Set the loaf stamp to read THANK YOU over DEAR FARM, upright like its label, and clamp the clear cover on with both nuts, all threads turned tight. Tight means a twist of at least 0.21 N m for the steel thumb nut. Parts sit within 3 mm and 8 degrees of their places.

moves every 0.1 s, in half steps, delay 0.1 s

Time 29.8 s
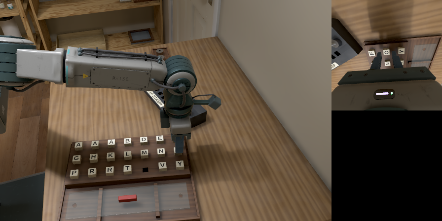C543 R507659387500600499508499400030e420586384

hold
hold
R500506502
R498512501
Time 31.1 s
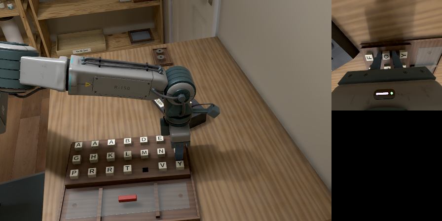C543 R507665387500600500508500400030e420589383

hold
hold
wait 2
R500484500500500500490
R500464502500502500500
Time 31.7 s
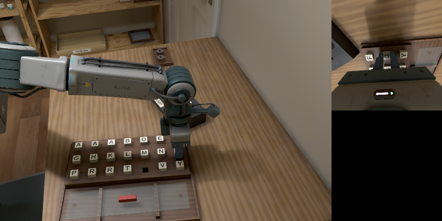C543 R507665387500600500508500400019e420589384

R501428506500510500500
R502408519500522500500
R507416553500540500500
R511444589500558500500
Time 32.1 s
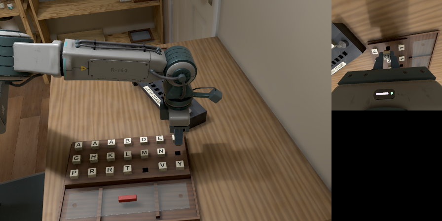C543 R507649391500600500493500400019e419581386

R515474617500568500500e523468559
R515492623500570500500
R515500625500570500500
R516502621502568500500
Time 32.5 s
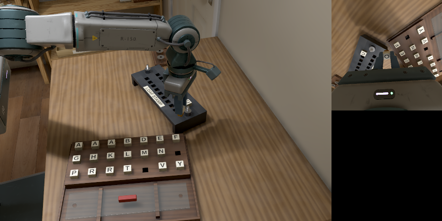C543 R510646412500600500453500412019e423576395

R515506617500568500500
R513514606500564500500
R510526570500548500500
R504532532500532498500
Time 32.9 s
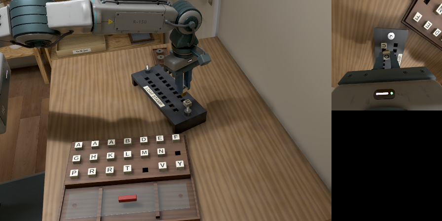C543 R512648435500600499419499442019e428577409

R501524504500516498500
hold
R500500502
hold
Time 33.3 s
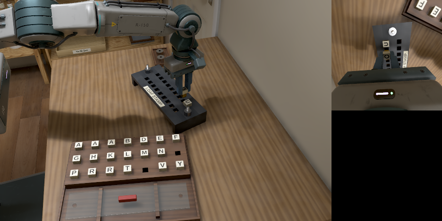C543 R513652437500600500413500450019e429579412

hold
R500510500
R500522500
R500532500
R500532500
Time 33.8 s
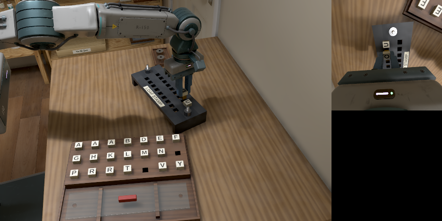C543 R513654437500600500413500450019e429580412

R500530500
R500526500
R500518500
hold
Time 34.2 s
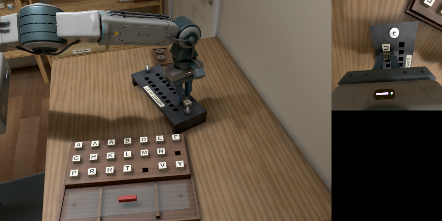C543 R513660437500600499413500450019e430583411

R500500500
hold
hold
R500500500500500500511
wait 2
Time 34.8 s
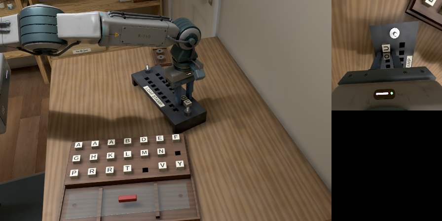C543 R513661437500600500413500450030e430583411

hold
R500490500
R500474500
R498456481500492500500
R496448450500480500500
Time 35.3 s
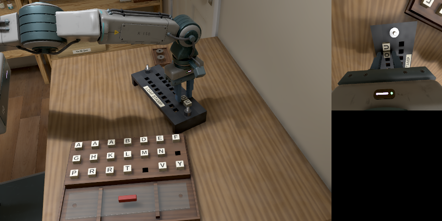C543 R513656436500600500414500448030e430581411

R492454414500462500500
R490476388500446500500
R489494376500436502500
R488500373500434502500
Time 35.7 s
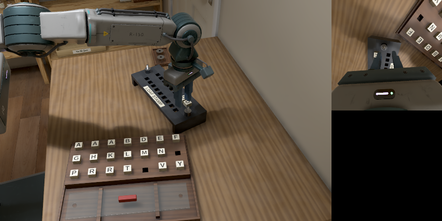C543 R511650416500600499436500423030e425579399

R488502373500434500500
R488508373500434500500
R489520378500434500500
R491534387500436500500
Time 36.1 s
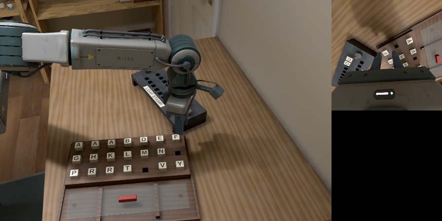C543 R509651393500600500472500404030e422582390

R492536405500446500500
R494530433500460500500
R496518464500476500500
R498508485
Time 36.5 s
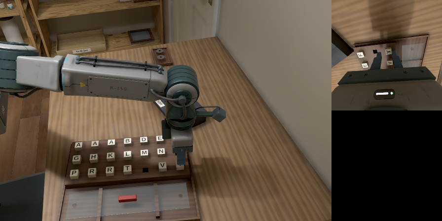C543 R508658375500600500507500400030e420590383

hold
R500500500
hold
hold
R500506502
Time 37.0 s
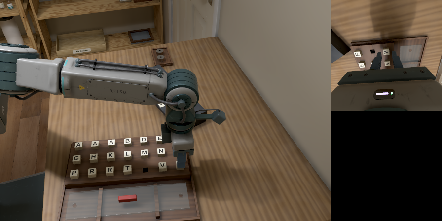C543 R508658375500600500508500400030e420591383

R500514502
R500524502
R501530502
R501528502
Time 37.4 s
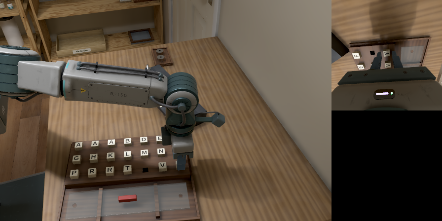C543 R508663375500600500508500400030e420593383

R500520502
R498510500
hold
hold
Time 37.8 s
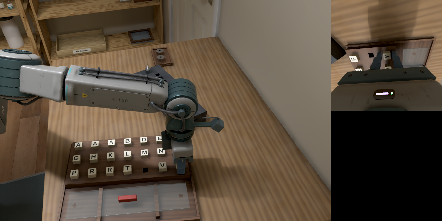C543 R507665375500600500508500400030e421594383

R500500500500500500482
hold
hold
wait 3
R500482500500500500490
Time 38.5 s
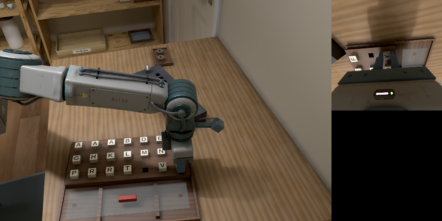C543 R508665375500600500508500400019e421594383

R501460502
R502424509500506500500e497456512
R500406525500516500500
R502416560498534500500
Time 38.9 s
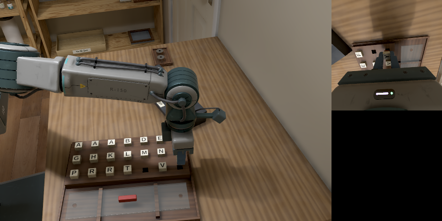C543 R508655376500600500505500400019e420590384

R502448599500548502500
R505478623500556502500
R505492629500556500500
R505498629500556500500
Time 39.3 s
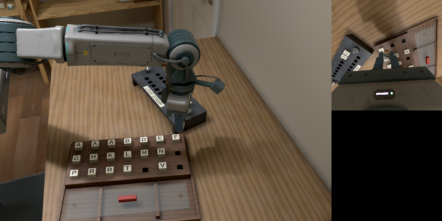C543 R508646399500600499467499405019e421578391

R503500629500558500500
R505502631500558500500
R503502629500558498500
R505506623500556498500
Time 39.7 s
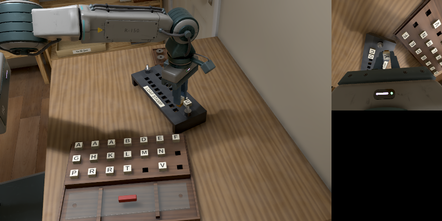C543 R509646426500600499433499426019e425575403

R503512612502552500500e519496566
R504524577502540500500e517506549
R501532537500528500500e508516516
R500526508
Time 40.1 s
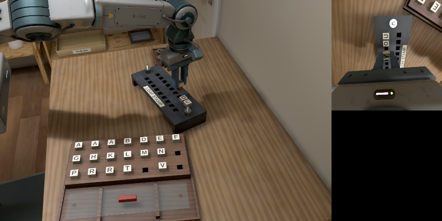C543 R510650442500600499414499448019e428576412

hold
hold
R500498500500500500500
hold
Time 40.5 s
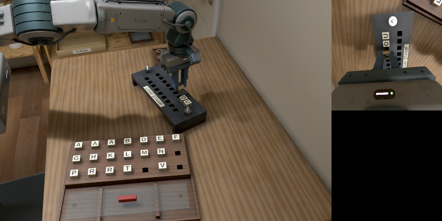C543 R510652442500600500414500450019e429577412

R500506500
R498518500
R498528500
R500532498
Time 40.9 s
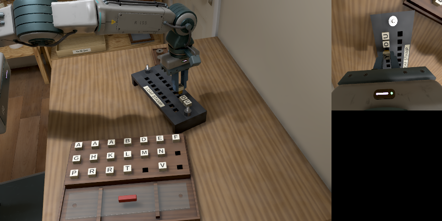C543 R510654442500600500413499450019e429578412

R500530498
R500528500
R500522500
hold
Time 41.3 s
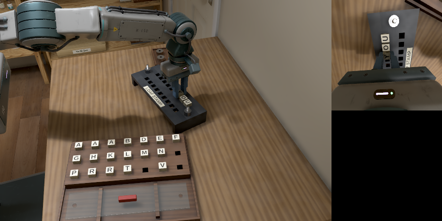C543 R510660442500600500413499450019e430580411

hold
hold
hold
R500500500500500500511
hold
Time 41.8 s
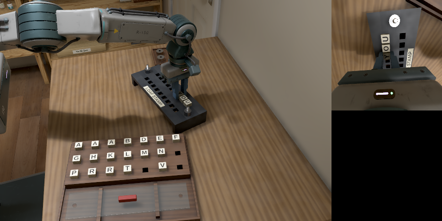C543 R510661442500600500413499450019e430581412

hold
hold
R498496500
R498478500
R492462492500498500500
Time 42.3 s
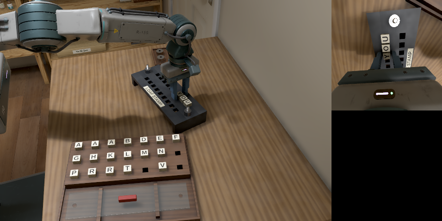C543 R510659442500600500413499450030e430580411

R463464458500484500500
R431482419500468500500
R413492392500452500500
R407498391502440500500
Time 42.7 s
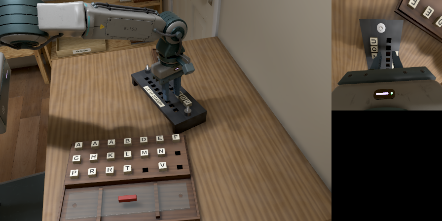C543 R501655432500600499422500438030e424573402

R407500393502436500500
R407500391500436502500
R407500391500436502500
R409504393500436502500
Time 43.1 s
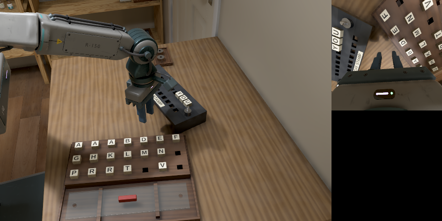C543 R482655409500600499456500410030e408565380

R410512396502438500500
R415518401500440500500
R433518422500452500500
R455514448500468502500
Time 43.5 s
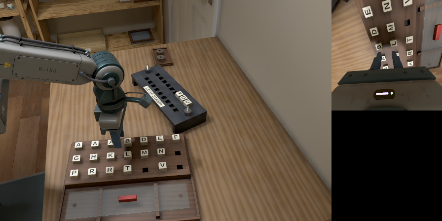C543 R463658387501600500501500400030e386564362

R479508476500484502500
hold
R500500500
hold
hold
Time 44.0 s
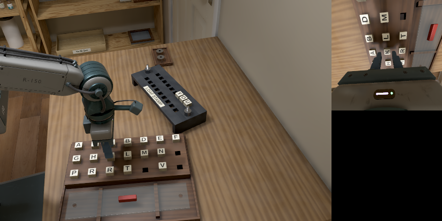C543 R461659383500600500508500400030e384564360

R502506500
R502512499
R500524498
R500530498
